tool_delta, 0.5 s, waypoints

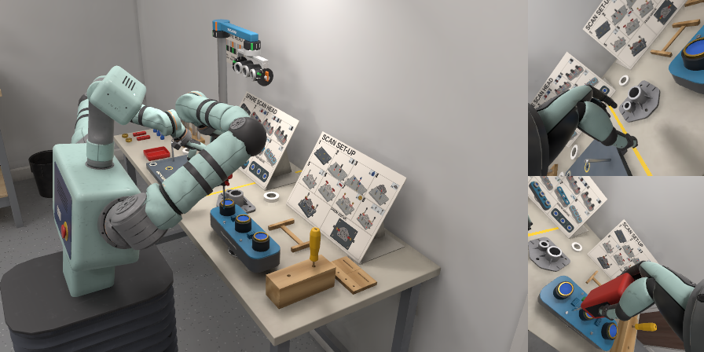R -113 634 1358, 0 100 -3, 87 2 50, 36, tips 12 14 105, 16 62 105, 3 63 106. L -215 776 1580, -1 100 0, -91 0 -42, 40, tips 13 -3 105, 13 -75 105, 6 -37 62. Base. Camera 1746, 1 46 89, 100 -1 0

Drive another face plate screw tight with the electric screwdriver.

R501500531500500500485t502525494i501485496m500492497 L500500500500500500499t500499500i500500500m500500500 B500500500
